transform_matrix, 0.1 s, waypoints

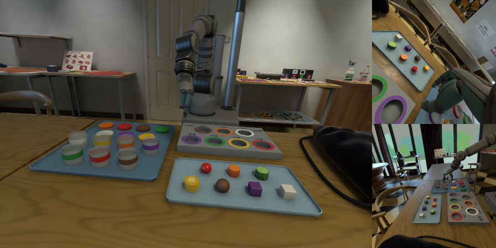R 488 -58 139, -1 0 -100, 100 1 -1, 24, tips 13 14 104, 12 64 105, 5 36 62. Base. Camera 1010 -21 299, -93 -6 -36, -8 100 4
matrix: -0.013 1.000 -0.009 0.488 1.000 0.013 -0.003 -0.058 -0.003 -0.009 -1.000 0.139; gripper: 0.024; thumb: 0.013 0.014 0.104; index: 0.012 0.064 0.105; middle: 0.005 0.036 0.062
base: 0.000 0.000 0.000

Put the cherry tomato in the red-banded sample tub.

matrix: 0.001 1.000 0.000 0.562 1.000 -0.001 0.000 -0.011 0.000 0.000 -1.000 0.102; index: 0.012 0.065 0.105; middle: 0.005 0.037 0.062
